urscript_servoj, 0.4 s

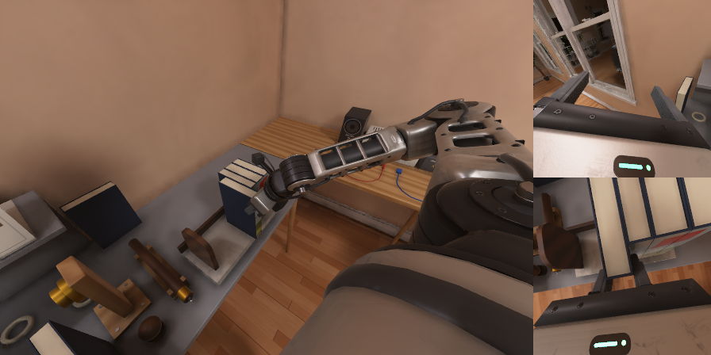R joints 78 79 -102 133 -137 50 54, 401 -259 948, 54 16 -83, 28 -96 0, 31. L joints 12 5 91 140 35 -71 125, 175 622 1143, 55 83 -7, 74 -52 -43, 110. Torso joints 473. Base. Head -40 40. Camera 105 -55 1356, 58 -50 -64, -65 -76 0
servoj([1.3550, 1.3839, -1.7872, 2.3209, -2.3946, 0.8741, 0.9470]) # right
rq_move(183) # right
servoj([0.2057, 0.0892, 1.5882, 2.4485, 0.6030, -1.2464, 2.1882]) # left
rq_move(0) # left
set_torso([0.473])
set_base([0.000, 0.000, 0.0000])
set_head([-0.7054, 0.7001])

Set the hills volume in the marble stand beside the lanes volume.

servoj([1.3488, 1.3913, -1.7887, 2.3261, -2.4025, 0.8703, 0.9488]) # right
rq_move(156) # right
